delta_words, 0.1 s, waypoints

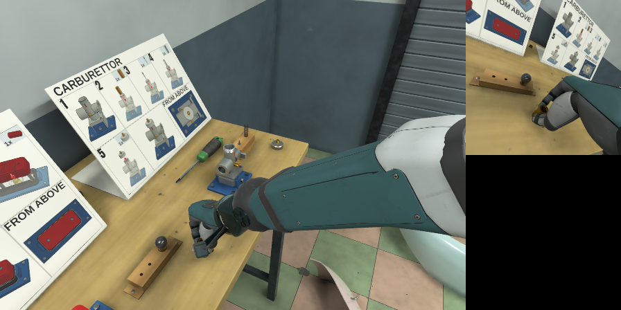R -71 523 394, -15 99 -4, -52 -4 85, 6, tips 15 31 124, 16 60 125, 7 45 63. Base. Camera 549, -1 60 80, 100 1 0

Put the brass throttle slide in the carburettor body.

R down 1 near 1 tipaway 0 close 3t500500499i500500500m500500500 B501500500
